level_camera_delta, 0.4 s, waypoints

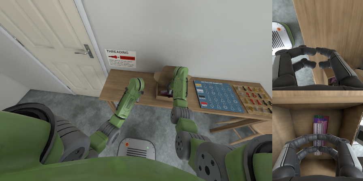R 312 710 451, 0 100 0, -14 0 -99, 0, tips 18 -6 132, 18 5 132, -18 9 131, -18 -9 131. L 11 673 389, 3 97 26, 29 -26 92, 0, tips 0 0 147, 18 -11 108, -18 -11 109, -18 12 109. Base. Camera 748, 0 84 55, 100 0 0

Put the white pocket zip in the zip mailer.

R500513500500500500500t500504497i500493495m500496497r500504497 L500500500t500500500i500500500m500500500r500500500 B500500500
